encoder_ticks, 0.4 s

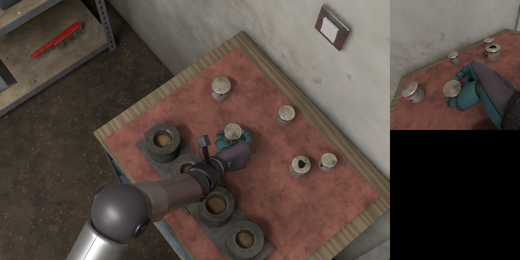R joints -24 64 -4 85 6 -31 67, 711 274 50, 41 70 -59, 86 -50 0, 27, tips 15 17 124, 16 73 125, 6 44 71, -10 40 63, -21 39 57. Torso joints 750. Camera 344 -130 1329, 21 34 -92, 84 -54 -1
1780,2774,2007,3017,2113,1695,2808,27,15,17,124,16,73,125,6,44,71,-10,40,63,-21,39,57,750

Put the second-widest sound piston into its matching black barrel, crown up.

1634,2651,1932,3145,2350,1699,2731,12,16,36,120,17,55,121,6,44,67,-10,40,59,-21,40,53,750
